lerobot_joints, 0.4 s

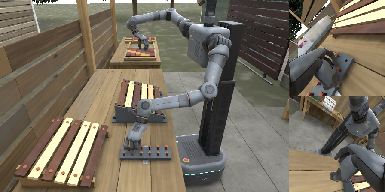R joints 101 98 -103 98 139 -104 -124, 418 -419 291, 0 1 -100, -77 64 1, 43, tips 17 17 124, 26 77 125, 6 76 125, -15 77 121. L joints 22 39 -17 68 10 -66 68, 626 503 18, 0 0 -100, -60 -80 1, 10, tips 17 -27 107, 26 -65 109, 6 -43 74, -13 -40 67. Torso joints 707. Base. Camera 692 1239 702, -15 -87 -47, -99 17 -1
{"right_j1.pos": 100.6, "right_j2.pos": 98.1, "right_j3.pos": -103.0, "right_j4.pos": 97.5, "right_j5.pos": 138.7, "right_j6.pos": -104.1, "right_j7.pos": -123.8, "right_grip.pos": 45, "right_thumb_x.pos": 16.7, "right_thumb_y.pos": 17.3, "right_thumb_z.pos": 123.8, "right_index_x.pos": 26.2, "right_index_y.pos": 76.6, "right_index_z.pos": 124.6, "right_middle_x.pos": 5.6, "right_middle_y.pos": 76.4, "right_middle_z.pos": 124.5, "right_ring_x.pos": -15.2, "right_ring_y.pos": 76.5, "right_ring_z.pos": 121.1, "left_j1.pos": 21.9, "left_j2.pos": 39.0, "left_j3.pos": -17.0, "left_j4.pos": 68.4, "left_j5.pos": 9.6, "left_j6.pos": -66.5, "left_j7.pos": 67.5, "left_grip.pos": 11, "left_thumb_x.pos": 17.3, "left_thumb_y.pos": -27.4, "left_thumb_z.pos": 107.5, "left_index_x.pos": 25.6, "left_index_y.pos": -64.9, "left_index_z.pos": 109.2, "left_middle_x.pos": 5.6, "left_middle_y.pos": -43.4, "left_middle_z.pos": 74.4, "left_ring_x.pos": -13.1, "left_ring_y.pos": -40.4, "left_ring_z.pos": 66.7, "t1.pos": 706.9, "forward.pos": 0.0, "left.pos": 0.0, "turn_left.pos": 0.0}

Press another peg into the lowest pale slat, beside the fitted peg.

{"right_j1.pos": 100.6, "right_j2.pos": 98.0, "right_j3.pos": -103.0, "right_j4.pos": 97.4, "right_j5.pos": 138.7, "right_j6.pos": -104.1, "right_j7.pos": -123.8, "right_grip.pos": 44, "right_thumb_x.pos": 16.7, "right_thumb_y.pos": 17.4, "right_thumb_z.pos": 123.8, "right_index_x.pos": 26.2, "right_index_y.pos": 76.8, "right_index_z.pos": 124.6, "right_middle_x.pos": 5.6, "right_middle_y.pos": 76.5, "right_middle_z.pos": 124.5, "right_ring_x.pos": -14.9, "right_ring_y.pos": 76.1, "right_ring_z.pos": 121.1, "left_j1.pos": 21.8, "left_j2.pos": 39.0, "left_j3.pos": -17.0, "left_j4.pos": 68.5, "left_j5.pos": 9.5, "left_j6.pos": -66.4, "left_j7.pos": 67.6, "left_grip.pos": 5, "left_thumb_x.pos": 17.3, "left_thumb_y.pos": -31.4, "left_thumb_z.pos": 107.5, "left_index_x.pos": 25.6, "left_index_y.pos": -59.9, "left_index_z.pos": 109.2, "left_middle_x.pos": 5.6, "left_middle_y.pos": -43.4, "left_middle_z.pos": 74.5, "left_ring_x.pos": -13.1, "left_ring_y.pos": -40.4, "left_ring_z.pos": 66.8, "t1.pos": 706.9, "forward.pos": 0.0, "left.pos": 0.0, "turn_left.pos": 0.0}
